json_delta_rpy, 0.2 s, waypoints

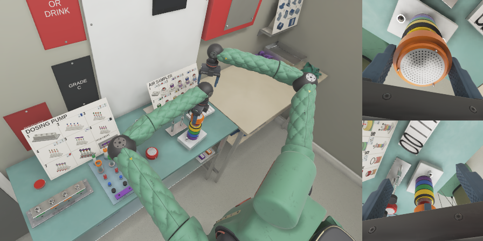R 772 -428 302, -8 8 -99, -71 -71 0, 94. L 652 -256 211, 0 0 -100, 38 -92 0, 75. Base. Camera 130 460 1152, 44 -49 -75, -64 -76 12

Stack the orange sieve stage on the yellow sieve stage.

{"right": {"position": {"x": 0.0, "y": 0.1, "z": 0.0}}, "left": {"position": {"x": 0.4, "y": 0.1, "z": -18.6}, "rotation": {"roll": 0.1, "pitch": 0.0, "yaw": 0.5}, "grip": 0.61}}
